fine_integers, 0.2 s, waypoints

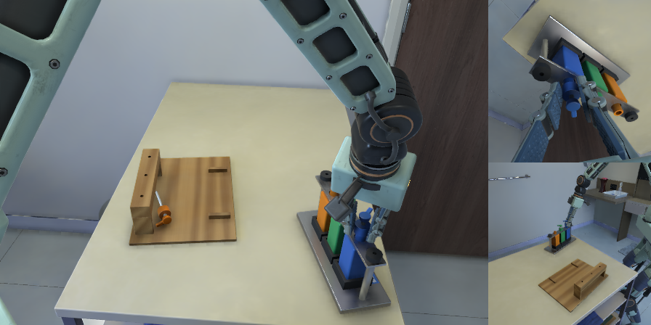R 575 -67 149, 32 12 -94, -32 95 1, 25. Base. Camera 84 -286 623, 58 58 -57, 72 -70 2
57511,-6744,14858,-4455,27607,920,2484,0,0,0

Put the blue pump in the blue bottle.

57675,-6976,14859,-4462,27609,920,1474,-23,-3,0
